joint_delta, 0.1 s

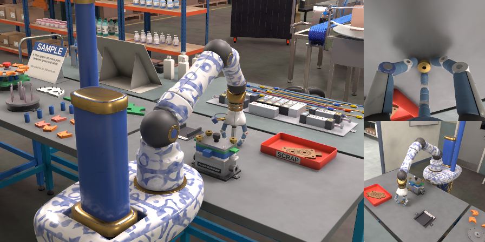R joints 0 55 15 76 -16 51 -11, 619 92 16, 0 1 -100, 87 50 1, 34, tips 0 -25 146, 22 12 146, -22 13 147. Torso joints 578. Base. Camera -877 -813 784, 73 57 -36, 62 -79 1

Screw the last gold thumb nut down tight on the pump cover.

R500499500501500499500493t500505500i496498500m504497500 B500500500
